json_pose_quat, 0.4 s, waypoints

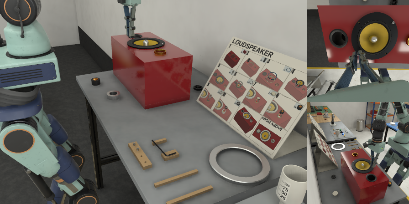R 460 196 246, 1 2 -100, 26 -97 -2, 6. Base. Camera 16 -979 549, 38 80 -47, 90 -43 0
{"arm": {"position": [0.460, 0.196, 0.246], "rotation": [0.009, -0.991, -0.131, -0.005], "gripper": 0.006}, "base": [0.000, 0.000, 0.000]}

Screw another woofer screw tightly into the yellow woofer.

{"arm": {"position": [0.455, 0.192, 0.239], "rotation": [0.002, -0.991, -0.130, 0.000], "gripper": 0.000}}
